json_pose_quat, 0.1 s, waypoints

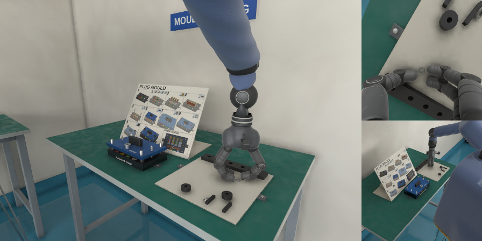R 844 -443 786, 0 0 -100, -76 65 0, 18, tips 0 -21 158, 15 20 160, -15 20 160. Base. Camera 378 -854 1136, 51 82 -26, 85 -53 -1
{"arm": {"position": [0.844, -0.443, 0.786], "rotation": [0.002, 0.419, -0.908, 0.000], "gripper": 0.018, "thumb": [0.000, -0.021, 0.158], "index": [0.015, 0.020, 0.160], "middle": [-0.015, 0.020, 0.160]}, "base": [0.000, 0.000, 0.000]}

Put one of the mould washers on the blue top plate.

{"arm": {"rotation": [0.004, 0.420, -0.907, 0.001], "gripper": 0.013, "thumb": [0.000, -0.017, 0.158], "index": [0.015, 0.016, 0.160], "middle": [-0.015, 0.016, 0.160]}, "base": [0.000, 0.001, 0.000]}
